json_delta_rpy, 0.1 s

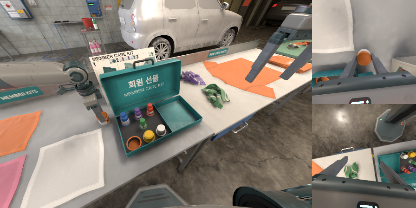R 410 -440 1161, 0 0 -100, 0 100 0, 128. L 527 243 901, 0 0 -100, 93 37 0, 55. Base. Head -7 45. Camera 135 -10 1350, 70 -8 -71, -12 -99 0

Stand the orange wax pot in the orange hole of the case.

{"left": {"position": {"x": -1.0, "y": -0.5, "z": 9.0}, "grip": 0.39}}
